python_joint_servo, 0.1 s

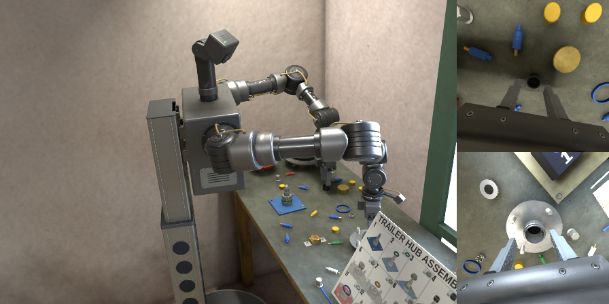R joints 101 25 -127 96 -57 6 1, 538 -238 80, 0 0 -100, -37 -93 0, 62. L joints 94 19 -122 96 -59 1 -10, 517 174 45, 0 0 -100, 7 -100 0, 42. Torso joints 745. Base. Camera -2 -1384 971, 6 90 -43, 99 -11 -9
right.servo_j([1.760, 0.445, -2.217, 1.680, -0.996, 0.111, 0.015])
right.gripper.move(0.062)
left.servo_j([1.639, 0.336, -2.124, 1.675, -1.034, 0.010, -0.177])
left.gripper.move(0.042)
torso.move(0.745)
base.move(0.000, 0.000, 0.000)

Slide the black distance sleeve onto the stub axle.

right.servo_j([1.760, 0.444, -2.217, 1.680, -0.997, 0.110, 0.017])
left.servo_j([1.620, 0.332, -2.129, 1.659, -1.024, 0.000, -0.188])
